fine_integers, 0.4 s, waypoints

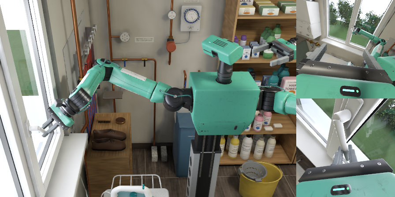R 403 -823 1507, 36 -74 -57, -56 -66 50, 17. L 311 74 1798, 28 -94 -19, -96 -29 2, 110. Camera 1468 -417 2320, -85 2 -52, 3 100 0
40296,-82316,150722,22184,-5231,7574,1672,31103,7367,179825,15861,-11550,12929,11000

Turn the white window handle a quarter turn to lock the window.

42782,-82798,148624,21199,-6829,11158,12,31199,7131,179841,15879,-11563,12929,11000
